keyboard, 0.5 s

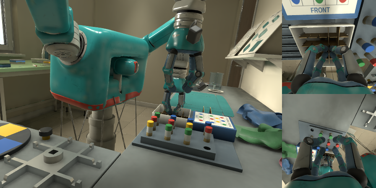R 97 64 406, 0 100 0, -65 0 76, 31, tips 0 -22 123, 22 0 123, 0 22 123, -22 0 123. L 131 191 610, -2 100 0, 42 0 -91, 10, tips 0 11 123, 12 0 122, 0 -12 123, -11 0 123. Base. Camera 250, 2 22 98, 100 -8 0

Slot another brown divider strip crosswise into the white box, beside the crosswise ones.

L> d10 r19 w7 e2 z12 ring 1 0 0
